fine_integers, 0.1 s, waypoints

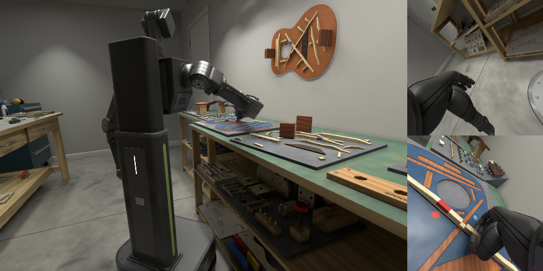R 617 -226 808, 0 -1 -100, 99 10 0, 0, tips 16 29 90, 16 47 92, 5 38 54, -9 35 48, -18 35 43. L 128 289 436, 6 5 -100, -98 -21 -7, 81, tips 13 10 103, 18 -89 104, 3 -90 105, -11 -90 102, -24 -88 86. Base. Camera -769 -599 1035, 88 41 -22, 41 -91 -5
61711,-22636,80787,20968,23235,-121,49,1557,2939,9003,1577,4719,9177,548,3778,5436,-879,3524,4787,-1818,3466,4342,12807,28868,43565,-23838,19325,-248,8060,1266,1037,10330,1772,-8907,10424,336,-8957,10524,-1054,-9011,10210,-2367,-8789,8573,0,0,0

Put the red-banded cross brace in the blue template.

61711,-22675,80413,20834,23385,-270,96,1513,3249,8843,1554,4369,8965,549,3786,5438,-846,3495,4805,-1761,3374,4427,12853,28847,43523,-23838,19325,-249,8060,1265,1037,10329,1774,-8906,10424,336,-8956,10524,-1055,-9011,10210,-2367,-8788,8573,7,-1,3
